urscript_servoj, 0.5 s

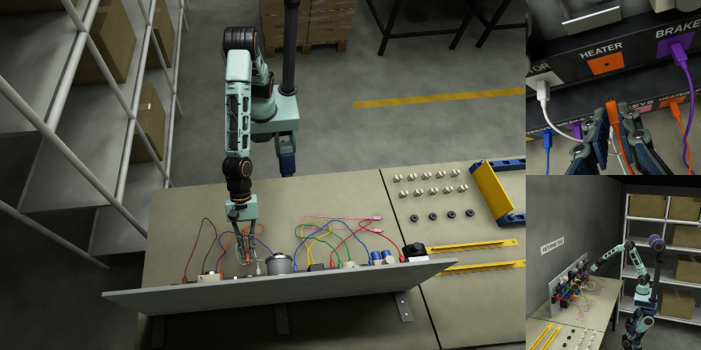R joints 18 26 7 105 26 11 -36, 673 -94 197, 64 1 -77, 1 -100 0, 13. Torso joints 376. Base. Camera 993 -42 1164, -53 2 -85, 9 100 -3
servoj([0.3090, 0.4452, 0.1298, 1.8352, 0.4525, 0.2001, -0.6291])
rq_move(232)
set_torso([0.376])
set_base([0.000, 0.000, 0.0000])

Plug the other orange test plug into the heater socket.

servoj([0.2336, 0.5451, 0.0508, 1.6596, 0.4130, 0.2742, -0.5655])
rq_move(255)
set_base([0.000, 0.000, 0.0001])
